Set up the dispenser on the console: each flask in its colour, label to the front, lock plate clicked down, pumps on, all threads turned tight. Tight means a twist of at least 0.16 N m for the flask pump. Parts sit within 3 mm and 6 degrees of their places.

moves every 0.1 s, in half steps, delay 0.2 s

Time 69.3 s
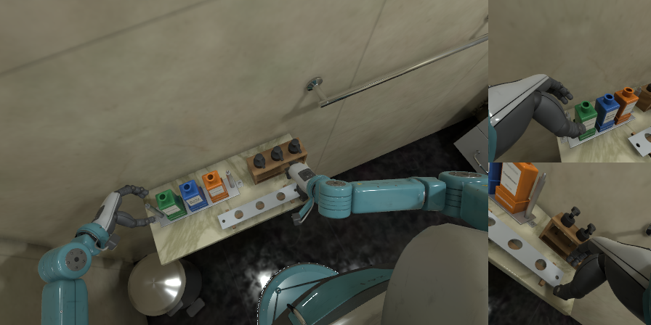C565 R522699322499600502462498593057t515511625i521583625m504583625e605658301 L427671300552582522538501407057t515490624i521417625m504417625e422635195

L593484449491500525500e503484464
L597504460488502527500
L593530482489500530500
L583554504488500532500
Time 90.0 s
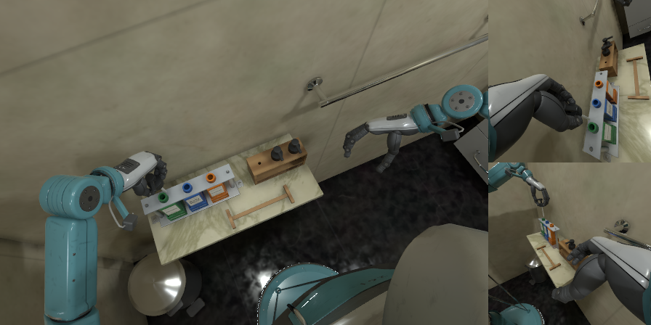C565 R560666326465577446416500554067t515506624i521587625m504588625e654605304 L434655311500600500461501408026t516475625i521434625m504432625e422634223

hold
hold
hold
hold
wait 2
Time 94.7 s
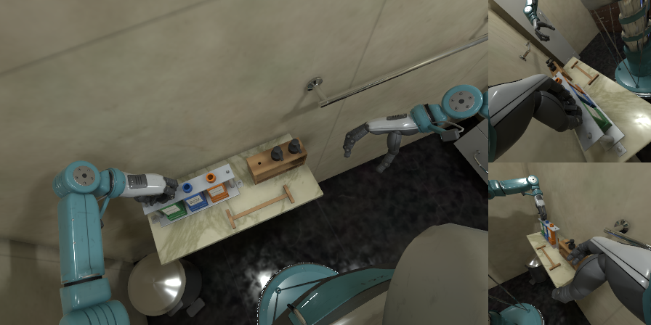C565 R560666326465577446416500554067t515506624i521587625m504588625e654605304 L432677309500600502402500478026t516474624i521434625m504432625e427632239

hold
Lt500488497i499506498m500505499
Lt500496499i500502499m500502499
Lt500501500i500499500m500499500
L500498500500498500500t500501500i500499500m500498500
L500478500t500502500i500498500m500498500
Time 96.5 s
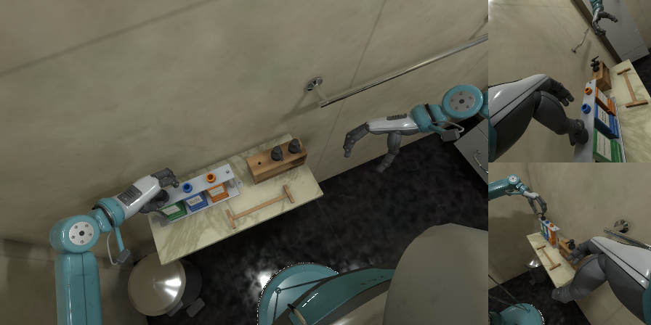C565 R560666326465577446416500554067t515506624i521587625m504588625e654605304 L437666308520594526442533425043t516482624i521424625m504424625e426642211

L458502545t499500500
L483502558t498501500
L508500561
L533500550t497500500
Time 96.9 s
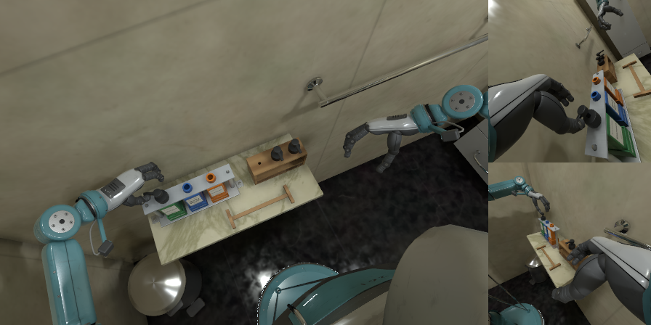C565 R560666326465577446416500554067t515506624i521587625m504588625e654605304 L429667317520594526442533425044t517483625i521424625m504424625e426640222

L552500532
L561502505
L559502480t500497499
L542502455
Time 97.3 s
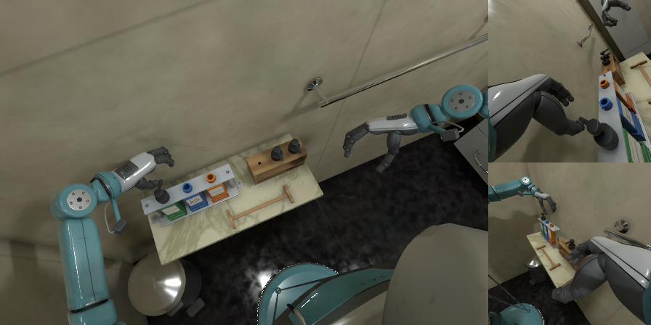C565 R560666326465577446416500554067t515506624i521587625m504588625e654605304 L439667322520595526442533425046t513485625i521424625m504424625e428642226

L522500442t502497500
L492502439t503499500
L467504446t503501501
L448502468t503503501
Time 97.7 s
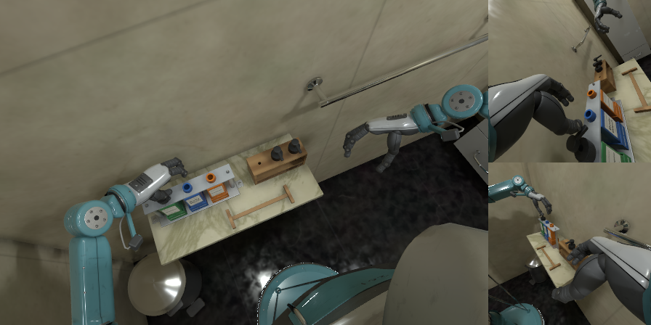C565 R560666326465577446416500554067t515506624i521587625m504588625e654605304 L443667312519594526442533425040t513479624i521424625m504424625e427644215

L438502492t502504501
L443502520t501504500
L455502541t499504500
L479500556
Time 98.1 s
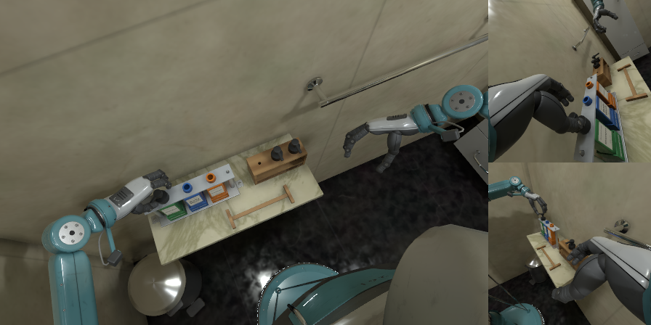C565 R560666326465577446416500554067t515506624i521587625m504588625e654605304 L430667311520594526442533425042t518481624i521424625m504424625e425641214

L505500563t497502500
L531500553t497501500
L550500535t497499500
L560500507t498498500
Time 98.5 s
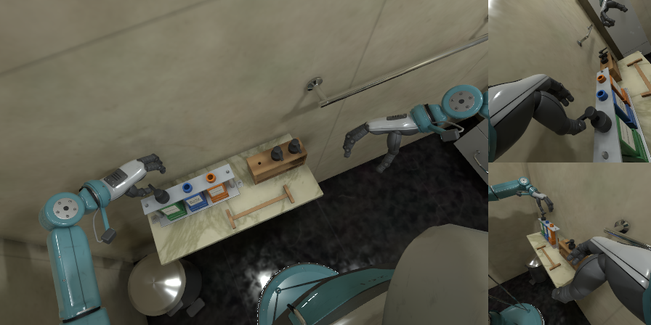C565 R560666326465577446416500554067t515506624i521587625m504588625e654605304 L433667322520595526442533425047t515486625i521424625m504424625e427641226

L560502483t499496500
L545502459
L527498449t502496500
L512482464t503498500
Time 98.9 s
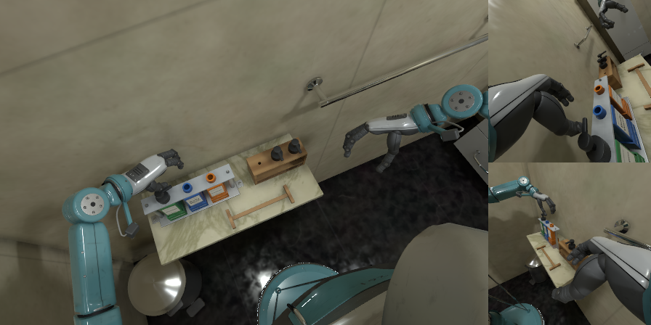C565 R560666326465577446416500554067t515506624i521587625m504588625e654605304 L443667319519595526442533425044t512483624i521424625m504424625e429644222

L504468486498496499500
L490474493488474503500t502501500
L479490488475448506500
L464502482470436508500t500501500
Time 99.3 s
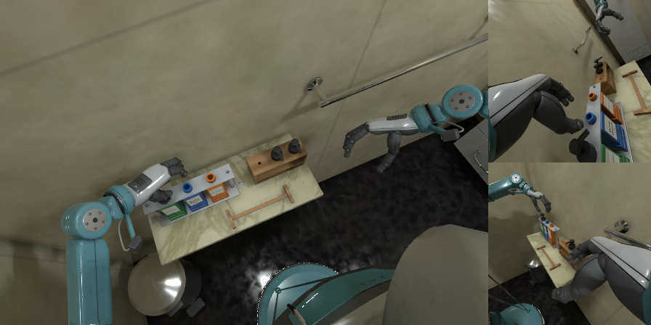C565 R560666326465577446416500554067t515506624i521587625m504588625e654605304 L442663313514596522452527416042t515481624i521424625m504424625e426642216

L455510484470434508500t500501500
L460514495472438509500
L472514505474444508500
L485508504485466504500
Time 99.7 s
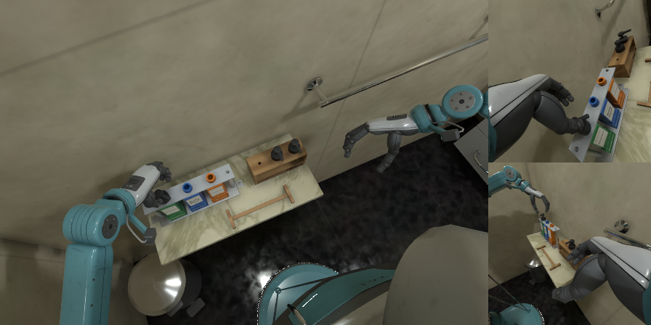C565 R560666326465577446416500554067t515506624i521587625m504588625e654605304 L434665310501600505494505400043t515482624i521424625m504424625e424640215

L495502502495488502500
hold
L500500500500500500500
L500504500500496500500
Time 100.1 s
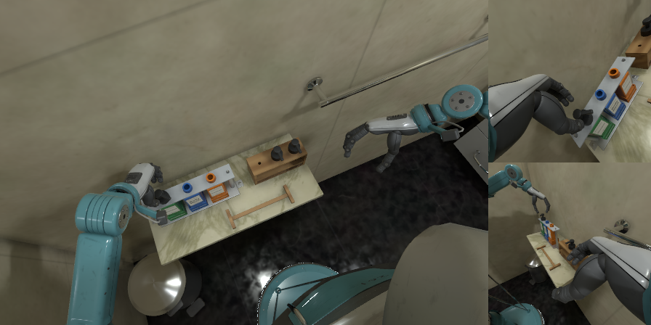C565 R560666326465577446416500554067t515506624i521587625m504588625e654605304 L433666311500600500505500400043t515482624i521424625m504424625e425640218

L498514499500480500500
L498526499500468500500
L498540499500476500500
L500550500500490500500
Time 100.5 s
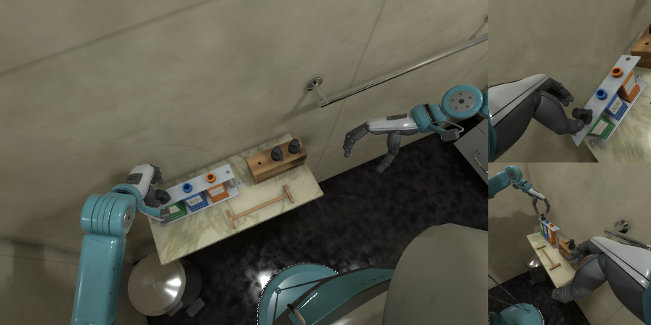C565 R560666326465577446416500554067t515506624i521587625m504588625e654605304 L432670310500600500520500402043t515482624i521424625m504424625e426642218

L498542499
L500530500
L500514500
hold
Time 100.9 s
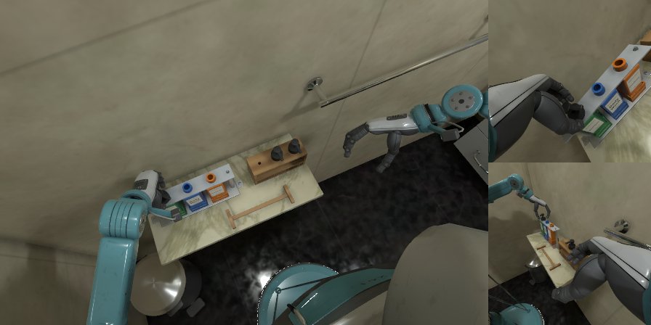C565 R560666326465577446416500554067t515506624i521587625m504588625e654605304 L432677310500600500522500402043t515482624i521424625m504424625e429645216

L500500500
hold
Lt500497500i500502500m500503500
Lt500495500i500505500m500505500
Lm500505500
Lt500496500i500505500m500505500
Lt500496500i500504500m500505500
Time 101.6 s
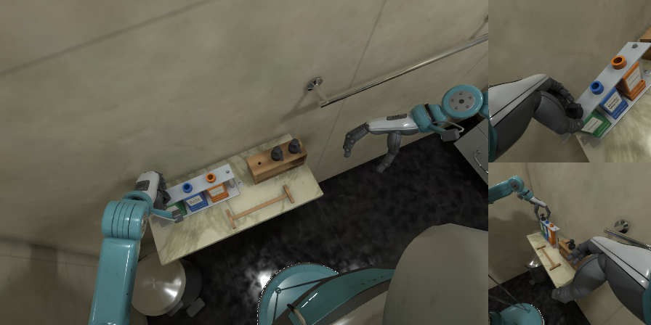C565 R560666326465577446416500554067t515506624i521587625m504588625e654605304 L432678310500600500522500402035t515478624i521428625m504428625e429645216

Lt500496500i500504500m500505500
Lt500501500i500504500m500505500
Li500505500m500500499
Lt500494499i500502499m500501499
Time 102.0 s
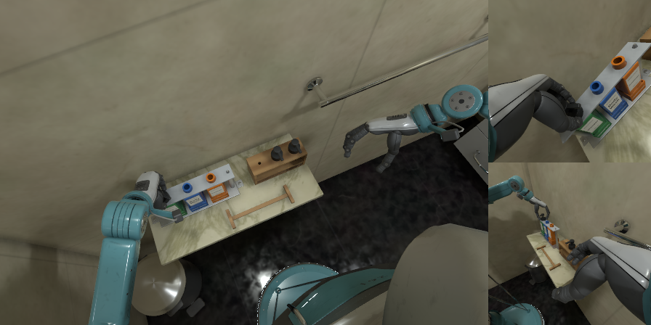C565 R560666326465577446416500554067t515506624i521587625m504588625e654605304 L432678310500600500522500402029t515477625i521432625m504433626e429645216

Lt501483496i500506498m500503498
Lt502476494i500510497m500507498
Lt501483496i500509498m500506499
L500500500500506500500i499510497
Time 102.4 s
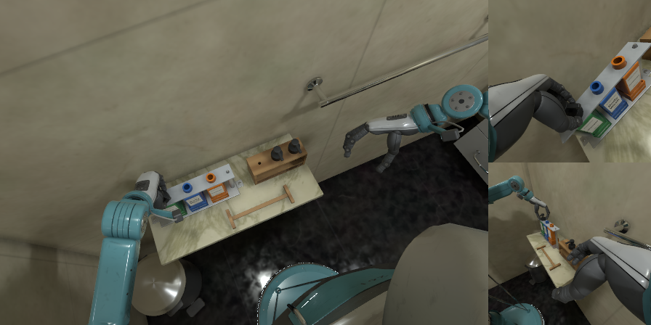C565 R560666326465577446416500554067t515506624i521587625m504588625e654605304 L432678310500600500522500402026t516474624i521433625m504433625e429645216

L500500500500536500500m501506498
L501500498500568500500
L501500498500584500500
L500500500500588500500t501483496m500506498
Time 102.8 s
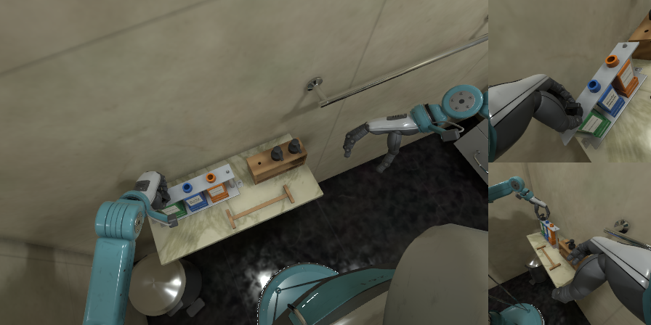C565 R560666326465577446416500554067t515506624i521587625m504588625e654605304 L432678310499600500489500401026t516474624i521433625m504433625e426642216

L501500498500588500500t500482495i500511497m500507498
L503500499501588498500t498484496i500510498m500506498
L503500499499588497500t496483495i500512497m501506498
L503500497500584500500t495480494i500514496m501506498
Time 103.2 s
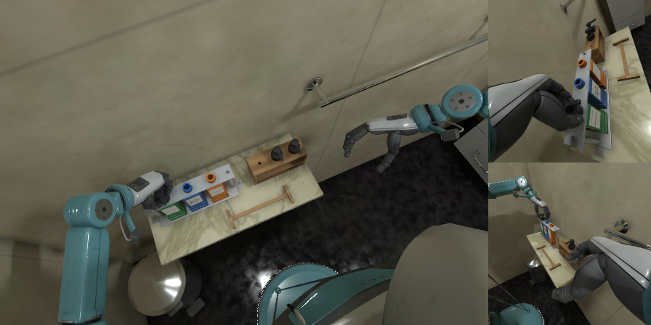C565 R560666326465577446416500554067t515506624i521587625m504588625e654605304 L432678310500600500438500422025t520474624i520432625m503434625e423636223

L503500499500554500500t494478493i500515496m501507498
L500500500500522500500t492478493m501507497
hold
Lt491478493
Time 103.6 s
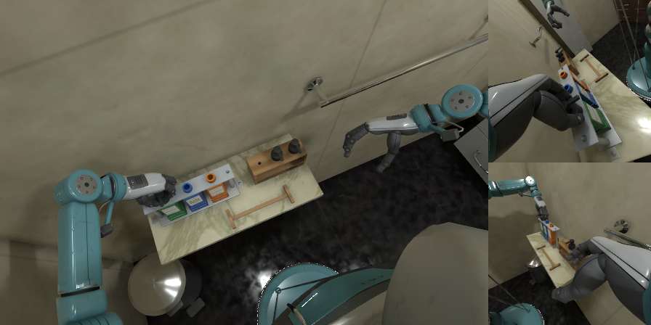C565 R560666326465577446416500554067t515506624i521587625m504588625e654605304 L432678310501600500412501452024t521473624i521434625m503435625e425634233

hold
Lt490479493
hold
Lt489479493
hold
Lt488479492
hold
Lt494484495i500510497m501506498
Lt497494499i500503499m501502499
Lt501500500i500499500m500499500
L502500501500500500500t500501500i500499500m500498500
Lt499501500i500498500m500498500
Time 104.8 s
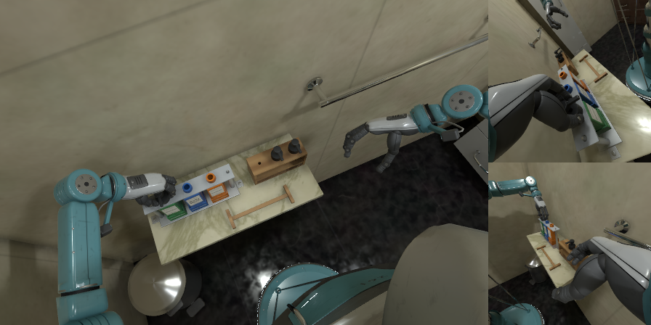C565 R560666326465577446416500554067t515506624i521587625m504588625e654605304 L432678310500600500413500452026t521475624i521433625m503434625e425634233

L500500500t499502500i500497500m500497500
L500494500t498505500i500494500m500494500
L500468500500502500500t495508500i500493500m500492500
L502440501t495506500m501494500
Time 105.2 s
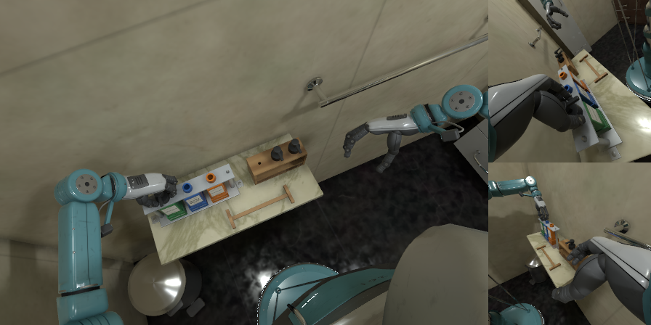C565 R560666326465577446416500554067t515506624i521587625m504588625e654605304 L432677310500600500413500451033t521478624i521429625m503430625e425634233

L513422506499498502500t496503500
L531420514500492500500t498500500
L558450526500486500500
L582484537500480500500
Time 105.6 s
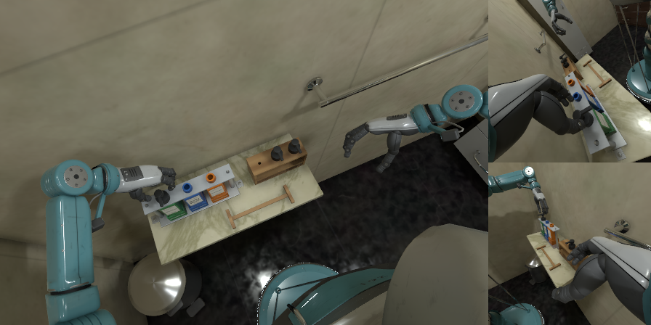C565 R560666326465577446416500554067t515506624i521587625m504588625e654605304 L435663311500600500414500450044t516483624i521424625m504424625e423630234

L594502540500476500500
L596506541501476498500
L593512542501476498500
L593514542501476498500
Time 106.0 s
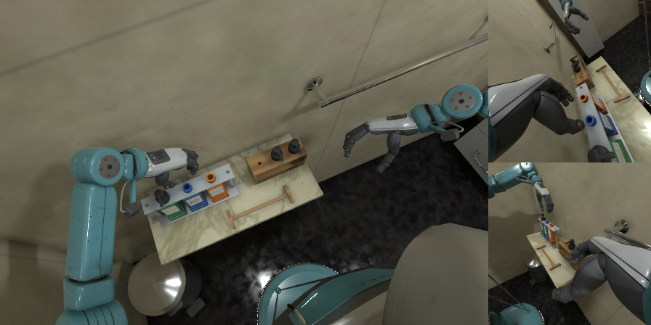C565 R560666326465577446416500554067t515506624i521587625m504588625e654605304 L454661319500600500423500436044t516483624i521424625m504424625e427633239

L593518542500476500500
L594522540500476500500
L592524539500476500500
L591526541503476499500
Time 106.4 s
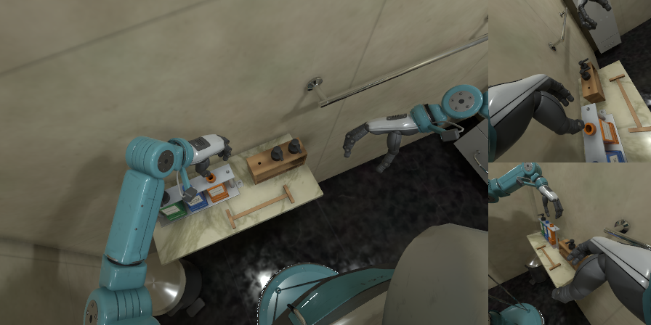C565 R560666326465577446416500554067t515506624i521587625m504588625e654605304 L477665329500600500437499422044t516483624i521424625m504424625e436638247

L590530540503476499500
L590530538500478500500
L587530536500478500500
L582530537502480501500
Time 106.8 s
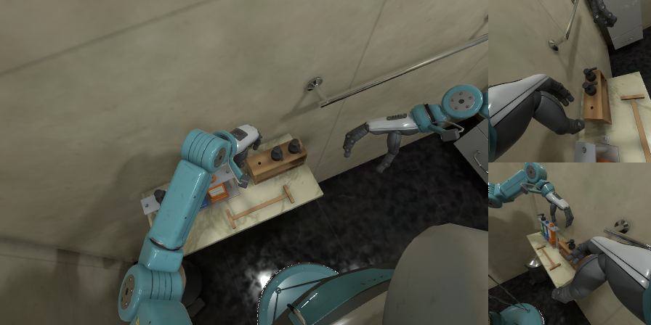C565 R560666326465577446416500554067t515506624i521587625m504588625e654605304 L496672337500600499451499413044t516483624i521424625m504424625e449642255

L568526530502482501500
L552520521500486500500
L530510511
L511504505
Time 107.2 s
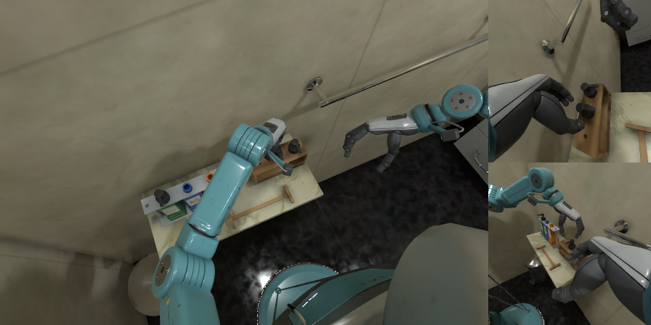C565 R560666326465577446416500554067t515506624i521587625m504588625e654605304 L508676343500600500462499408044t516483624i521424625m504424625e461644261

hold
hold
hold
hold
hold
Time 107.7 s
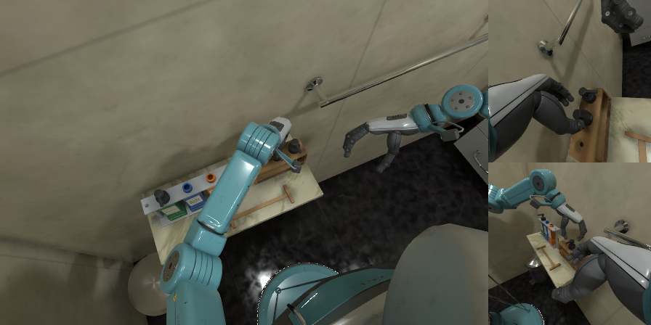C565 R560666326465577446416500554067t515506624i521587625m504588625e654605304 L510677343500600500462500407044t516483624i521424625m504424625e463644262

L498500499
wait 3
L500514500500502500500
L500528500500504500500
L498542499
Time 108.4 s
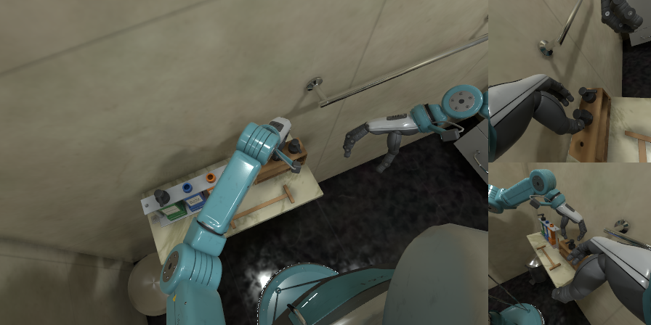C565 R560666326465577446416500554067t515506624i521587625m504588625e654605304 L510678343500600500461500408044t516483624i521424625m504424625e463644261

L498548499
L500542500
L500530500
L500516500
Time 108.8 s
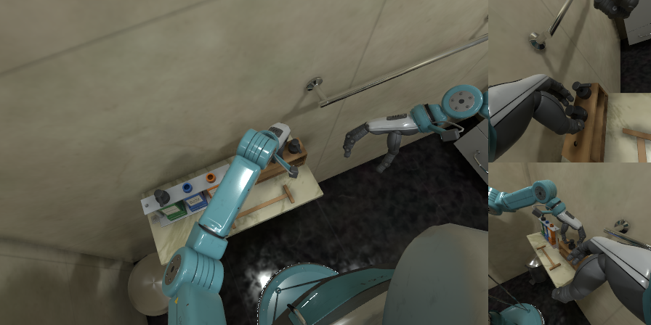C565 R560666326465577446416500554067t515506624i521587625m504588625e654605304 L509686343500600500460499408044t516483624i521424625m504424625e464647259

hold
hold
hold
Lt499495500i500505500m500504500
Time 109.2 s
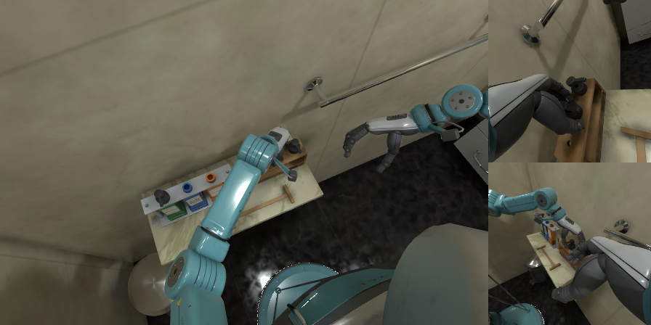C565 R560666326465577446416500554067t515506624i521587625m504588625e654605304 L509689343500600500460500408043t516483624i521424625m504424625e464647259

hold
Lt500495500i500505500m500504500
Lt500495500i500505500m500504500
Lt500496500i500505500m500504500
Lt500496500i500505500m500504500
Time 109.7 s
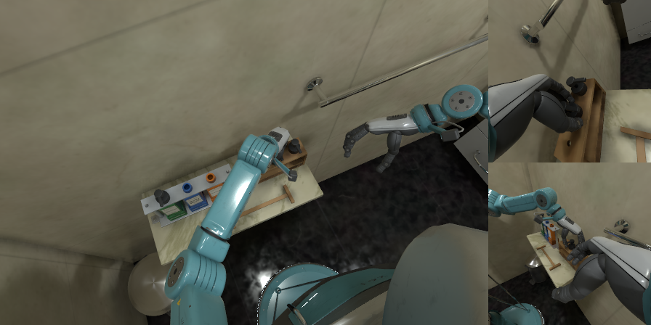C565 R560666326465577446416500554067t515506624i521587625m504588625e654605304 L509689343500600500460500408033t515477624i521430625m504429625e464647259

Lt500501500i501500500m500504501
Lt500499500i500501500m500499501
Lt500492498i500504499m500500499
Lt501487497i499508498m500502498
L500488500t501490498i500506499
L500468500t501491498i500507498
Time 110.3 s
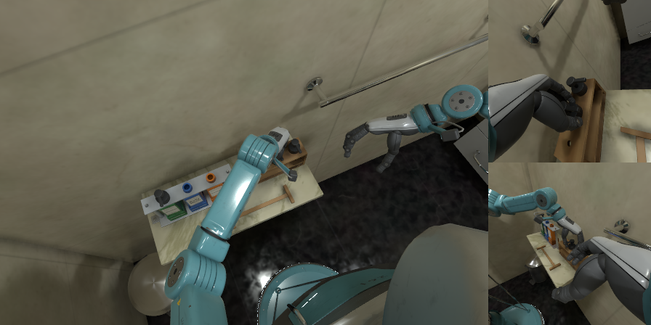C565 R560666326465577446416500554067t515506624i521587625m504588625e654605304 L509689343500600500460500408027t515474624i521432625m504431625e464647259

L502440501t501490498i500508498m500503499
L500416500t501489498
L498402499m500504499
L496398498t501488497i499508498
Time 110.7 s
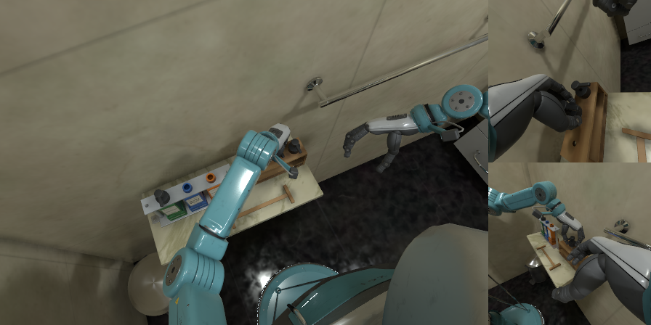C565 R560666326465577446416500554067t515506624i521587625m504588625e654605304 L510680343500600500460500408027t515474624i521433625m504431625e462644261

L480408491
L451430478500500500500i499509498
L423454466t501487497
L410472460500498500500t501485496i500511497m501504499
